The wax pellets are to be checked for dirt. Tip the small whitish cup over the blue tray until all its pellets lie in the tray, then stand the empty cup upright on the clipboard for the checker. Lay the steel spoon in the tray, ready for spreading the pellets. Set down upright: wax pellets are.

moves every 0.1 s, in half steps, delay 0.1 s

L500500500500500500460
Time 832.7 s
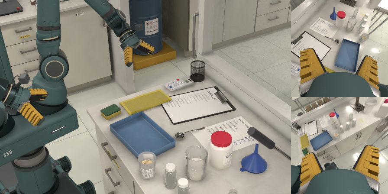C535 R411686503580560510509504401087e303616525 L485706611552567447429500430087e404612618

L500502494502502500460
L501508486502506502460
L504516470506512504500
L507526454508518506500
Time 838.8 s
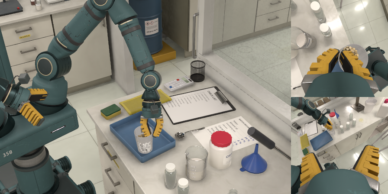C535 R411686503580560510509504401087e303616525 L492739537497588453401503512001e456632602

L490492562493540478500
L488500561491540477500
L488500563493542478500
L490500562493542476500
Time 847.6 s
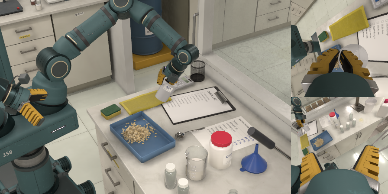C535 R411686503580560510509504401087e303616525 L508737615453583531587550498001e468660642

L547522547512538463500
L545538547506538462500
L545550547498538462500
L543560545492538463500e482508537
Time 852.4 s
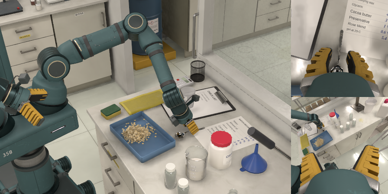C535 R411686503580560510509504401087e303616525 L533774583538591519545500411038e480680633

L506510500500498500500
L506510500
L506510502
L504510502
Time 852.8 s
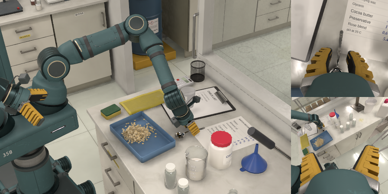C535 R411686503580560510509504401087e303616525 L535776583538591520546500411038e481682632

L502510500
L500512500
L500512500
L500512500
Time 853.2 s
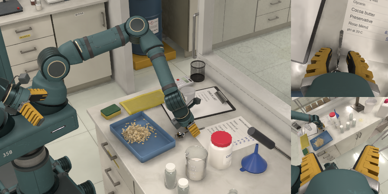C535 R411686503580560510509504401087e303616525 L535778583537591520546500411038e481683632

L500510500
L500512500
L500512500
L500500500
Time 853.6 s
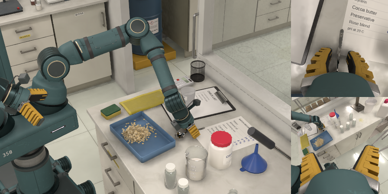C535 R411686503580560510509504401087e303616525 L535780583538590519546500411038e482685632

hold
hold
hold
hold
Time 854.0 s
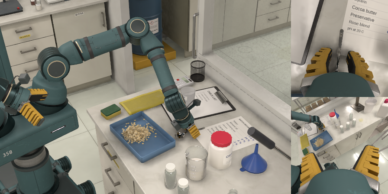C535 R411686503580560510509504401087e303616525 L535780583538591519546500411038e482684631

hold
L500502502500498500479
L500502502500498500461
L502502502500500500500
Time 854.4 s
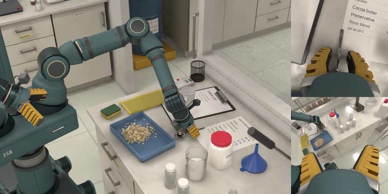C535 R411686503580560510509504401087e303616525 L535780583538591519546500411038e482684632

hold
hold
hold
hold
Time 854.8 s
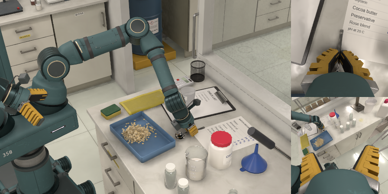C535 R411686503580560510509504401087e303616525 L535780583538591519546500411002e482684632

hold
hold
L500492500
L500480500
L498456498
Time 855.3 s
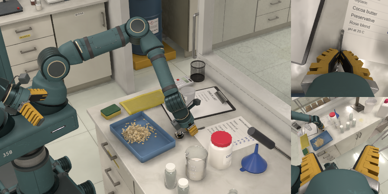C535 R411686503580560510509504401087e303616525 L535778584538591520546500411000e481683632

L492440496500502500500e486456507
L479428491500508500500e479444511
L461430486500514500500e475438511
L437442474500522500500e473438508
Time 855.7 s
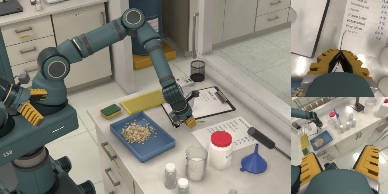C535 R411686503580560510509504401087e303616525 L531765582539590517541500409000e477672633

L418460467500528500500e476448507
L404480460500532500500e480460503
L398490460500534502500e484468499
L396500460500536502500e490480495
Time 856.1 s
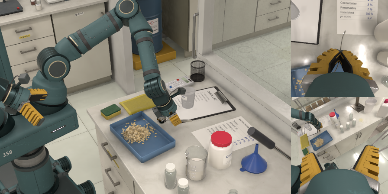C535 R411686503579560510509504401087e303616525 L512759574542590509521500402000e473663634

L402504460500534500500e498490494
L414512465500530500500e507504490
L432518472500522502500e513514491
L455520481500516502500
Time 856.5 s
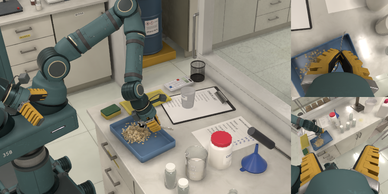C535 R411686503580560510509504401087e303616525 L494761567543590500500500400000e474663632

L473516488
L488510495500504500500
hold
L500500500
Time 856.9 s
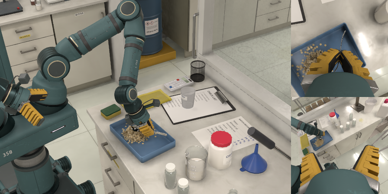C535 R411686503580560510509504401087e303616525 L490763566543590498495500400000e475665632

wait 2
L500506500
L498514498
L498528496
L496538496
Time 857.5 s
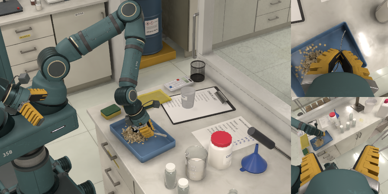C535 R411686503580560510509504401087e303616525 L490766565543590498495500400000e477668631

L496544496e520550497
L496542496e518550499
L496536498
L498526498
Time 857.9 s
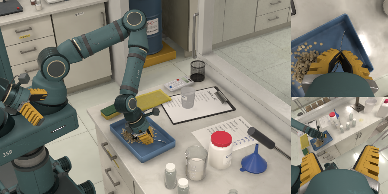C535 R411686503580560510509504401087e303616525 L489775565543590498495500400000e481678630

L500516498
L500508500
hold
hold
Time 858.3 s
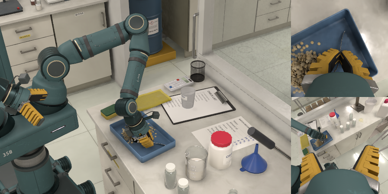C535 R411686503580560510509504401087e303616525 L489777564543590498495500400000e481680630

L500500500
hold
L500500500500500502517
hold
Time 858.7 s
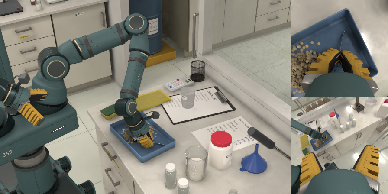C535 R411686503580560510509504401087e303616525 L489777564543590498495500400000e481680630

hold
hold
hold
hold
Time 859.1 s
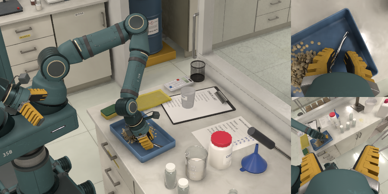C535 R411686503580560510509504401087e303616525 L489777564542591498495500400024e481679630

hold
L500494500
L500486500
L500472500
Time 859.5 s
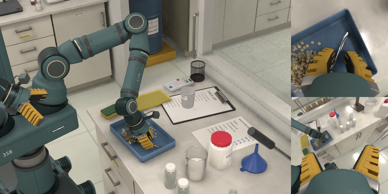C535 R411686503580560510509504401087e303616525 L489776564542591498495500400024e481679630

L500458500
L500440500e478444505
L502426500e468430504
L500420500e460420504
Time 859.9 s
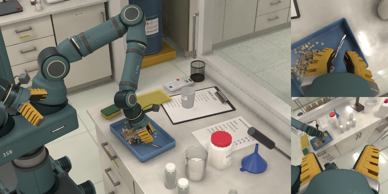C535 R411686503580560510509504401087e303616525 L489766564542591498495500400024e478670630

L500416500e454416501
L500422500e452418501
L502436500e458436499
L502454500
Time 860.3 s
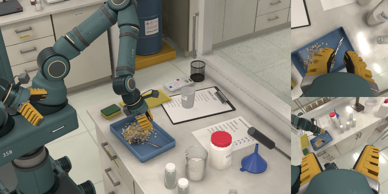C535 R411686503580560510509504401087e303616525 L489748564542591498495500400024e467651631

L502470500
hold
L500496500
hold
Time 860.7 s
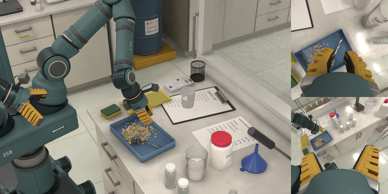C535 R411686503580560510509504401087e303616525 L490745564542591498495500400024e464647631

hold
hold
hold
hold
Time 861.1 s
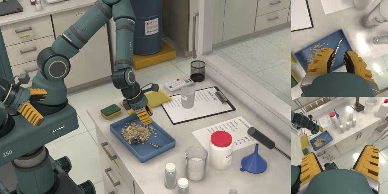C535 R411686503580560510509504401087e303616525 L489744564542591498495500400024e464647631

hold
hold
hold
hold
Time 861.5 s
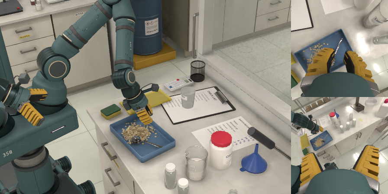C535 R411686503580560510509504401087e303616525 L489744564542591498495500400024e464647631

hold
hold
hold
hold
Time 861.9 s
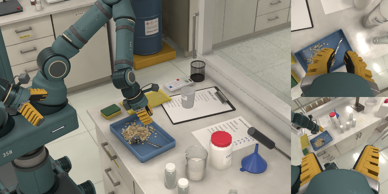C535 R411686503580560510509504401087e303616525 L489744564542591498495500400024e464647631

hold
hold
hold
hold
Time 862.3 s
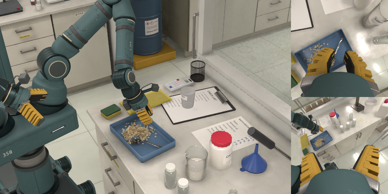C535 R411686503580560510509504401087e303616525 L490744564542591498495500400024e464647631

done
